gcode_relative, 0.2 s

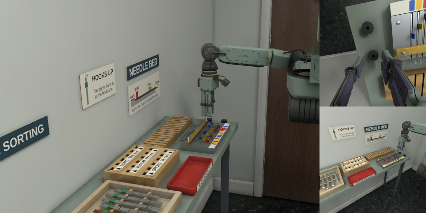R 610 -260 55, 0 1 -100, 17 99 1, 36. Base. Camera 220 1232 523, 37 -89 -28, -93 -37 -3

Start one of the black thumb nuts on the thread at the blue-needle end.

G91 G1 X0.2 Y0.7 Z-2.7
